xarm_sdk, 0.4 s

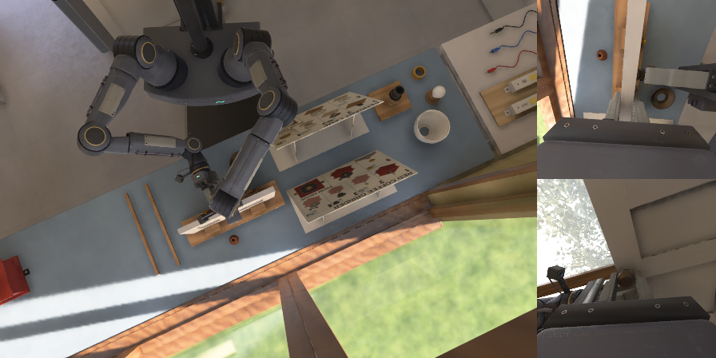R 594 42 242, 93 36 0, -7 18 -98, 30. L 607 97 242, 0 -2 -100, -93 -36 0, 19. Base. Camera 689 228 1520, -14 0 -99, 5 100 0
right.set_servo_cartesian([593.7, 42.3, 242.1, -90.1, 11.4, -68.6])
right.set_gripper_position(233)
left.set_servo_cartesian([607.3, 96.9, 242.3, 179.9, -1.1, -68.6])
left.set_gripper_position(145)
base.move(0.0, 0.0, 0.0)

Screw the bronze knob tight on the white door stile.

right.set_servo_cartesian([593.9, 42.4, 242.1, -89.0, 61.5, -67.8])
right.set_gripper_position(0)
left.set_servo_cartesian([607.0, 96.9, 242.4, 179.8, -1.1, -68.6])
left.set_gripper_position(4)
